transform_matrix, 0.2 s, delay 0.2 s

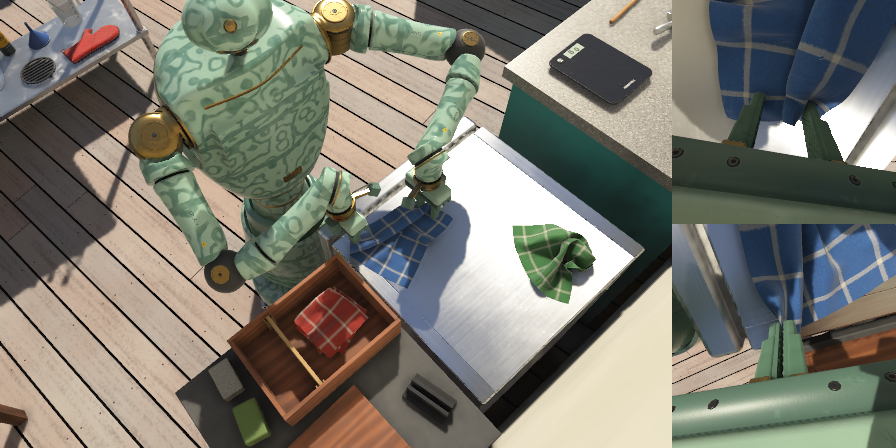R 407 0 59, 13 8 -99, 99 0 13, 2. L 452 202 18, 6 0 -100, -100 -1 -6, 40. Base. Camera 901 -306 1177, -43 23 -87, 62 77 -10
right matrix: -0.013 0.991 0.133 0.407 0.997 0.003 0.076 0.000 0.075 0.134 -0.988 0.059; gripper: 0.002
left matrix: 0.007 -0.998 0.061 0.452 -1.000 -0.007 -0.002 0.202 0.002 -0.061 -0.998 0.018; gripper: 0.040
base: 0.000 0.000 0.000

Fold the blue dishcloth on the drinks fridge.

right matrix: -0.012 0.991 0.133 0.407 0.997 0.002 0.076 0.000 0.075 0.134 -0.988 0.059; gripper: 0.000
left matrix: 0.007 -1.000 0.011 0.438 -1.000 -0.006 0.002 0.200 -0.002 -0.011 -1.000 0.047; gripper: 0.053
